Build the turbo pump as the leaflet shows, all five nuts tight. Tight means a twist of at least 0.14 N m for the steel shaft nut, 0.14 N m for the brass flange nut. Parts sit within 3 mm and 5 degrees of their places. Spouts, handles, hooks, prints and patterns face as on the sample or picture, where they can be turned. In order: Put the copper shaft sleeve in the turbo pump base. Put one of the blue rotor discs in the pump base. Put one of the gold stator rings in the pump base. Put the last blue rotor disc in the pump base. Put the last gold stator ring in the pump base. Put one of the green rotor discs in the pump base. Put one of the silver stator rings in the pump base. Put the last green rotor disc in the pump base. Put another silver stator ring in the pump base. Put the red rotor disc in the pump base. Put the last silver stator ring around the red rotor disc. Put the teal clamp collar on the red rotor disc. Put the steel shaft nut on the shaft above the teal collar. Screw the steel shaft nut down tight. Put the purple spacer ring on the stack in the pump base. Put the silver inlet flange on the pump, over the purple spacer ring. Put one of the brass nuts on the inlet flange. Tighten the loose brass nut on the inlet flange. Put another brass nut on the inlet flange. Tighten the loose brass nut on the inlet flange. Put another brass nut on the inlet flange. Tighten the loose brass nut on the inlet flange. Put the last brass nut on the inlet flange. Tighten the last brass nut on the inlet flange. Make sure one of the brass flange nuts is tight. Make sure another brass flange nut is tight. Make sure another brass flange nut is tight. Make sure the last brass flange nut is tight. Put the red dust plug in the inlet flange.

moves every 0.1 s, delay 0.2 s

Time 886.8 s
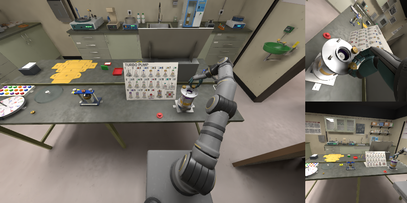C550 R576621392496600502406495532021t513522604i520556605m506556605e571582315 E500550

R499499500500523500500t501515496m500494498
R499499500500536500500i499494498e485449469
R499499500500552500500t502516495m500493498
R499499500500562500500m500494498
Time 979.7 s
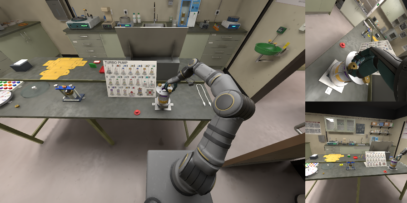C550 R532620380496600501402496521020t512523604i521554605m505556605e566563303 E500550

R500502499500572500500
R500501500500564500500t502508498m500497499
R500501500501554500500t503506499i500499500
R500501500501547500500t503504499m500497499
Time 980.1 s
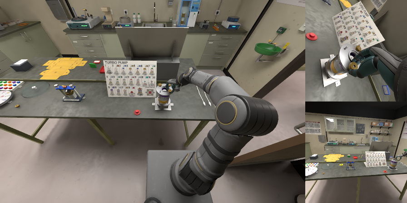C550 R532620380498600503449496586020t511524604i520555606m505557605e555549286 E500550

R499500500500544500500t502505499i499497499m500495499
R499500500500544500500t501506499i499496499e481500499
R499500501500544500500t501508498i499494498m499493498
R499500501501548499500t502510497i499493498m499492498
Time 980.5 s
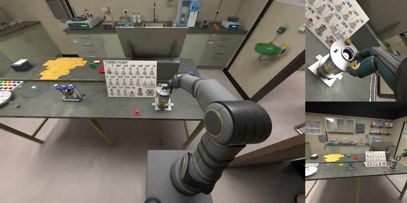C550 R532620380499600504502496600020t512524604i521557606m505558605e544546279 E500550

R500500501500557498500
R500500501500566498500t502510497
R500500502500572498500t502512497i499492498m500491497
R500500502500574498500t501513496
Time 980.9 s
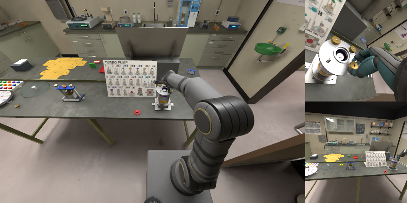C550 R532620380501600503555497583019t513525604i521556605m505558605e539547282 E500550

R500500501500574498500
R500500501500571498500t501512496i498494498m500493498
R500500500499563498500t501512497m500494498
R500500500499550499500t500511497i499495499
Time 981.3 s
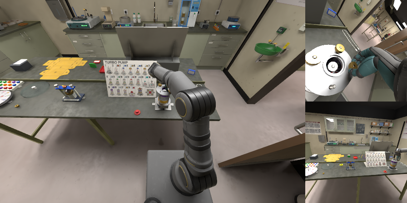C550 R532620380504600501599496515019t513524604i521555605m505557605e532555299 E500550

R500500499499530499500t500513497i499494499m500493498
R500500499500514500500t500513496i499493498
hold
Rt500510497i499495498m500494498
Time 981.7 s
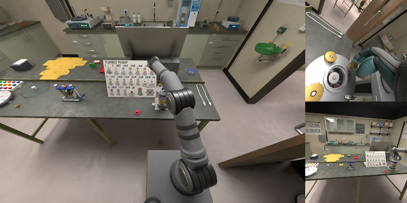C550 R532620380505600498593495462019t513524604i520556606m505557605e527569313 E500550

Rt500509498i499495499
Rt500508498i499496499m500495499
Rt500503499i500498499m500498499
Rt500500499i500500499m500501500
Rt500499500i500501500m500501500
Rt500499500i500502500m500502500
Rt500498500i500502500m500502500
Rt500495500i500504500m500504500
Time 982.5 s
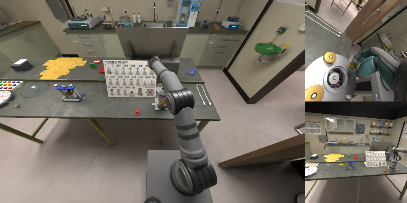C550 R532620380505600498592495461023t513522604i521558605m505558605e527570314 E500550

Rt499494500i499505500
Ri499503500
hold
hold
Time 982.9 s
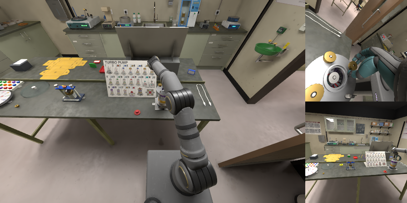C550 R532620380505600498592495461032t513518604i521562605m505562605e527570314 E500550

R501499500
R501498500500498500500
R501497500500496500500
R501496500500493500500
R501497500500483500500
R501498500500470500500
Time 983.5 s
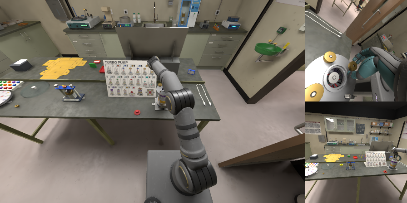C550 R532620380505600498593495463034t513516604i520563605m505563605e527570313 E500550

R501499499500453500500
R501498499500441500500
R501498499500433500500
R501499499500430500500
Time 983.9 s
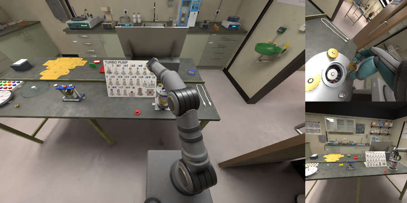C550 R532619380505600500599495490034t513516604i520563605m505563605e528562307 E500550

R501500499500429500500
R500500498500429500500
R500500499500435501500
R501500499500443501500
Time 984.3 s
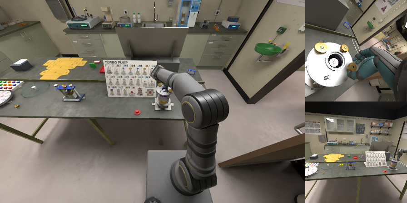C550 R532619381504600503578495563034t513516604i520563605m505563605e535550289 E500550

R501500501500451501500
R502499502501455501500
R502499502501457500500e516500501
R503499502501457500500
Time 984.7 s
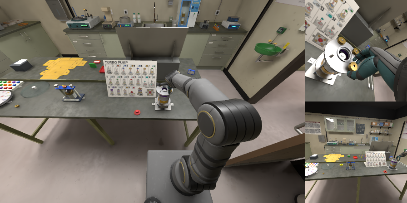C550 R532619380501600504519496598034t513516604i520563605m505563605e541546279 E500550

R502499502500453500500
R501499502500444501500
R499498502500435502500
R500498502501430502500
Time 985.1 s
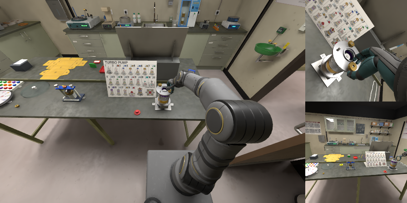C550 R532619380500600504471496596034t513516604i520563605m505563605e546546281 E500550

R500498501501428502500
R501500501500428501500
R502501500500431501500
R502504500500439500500
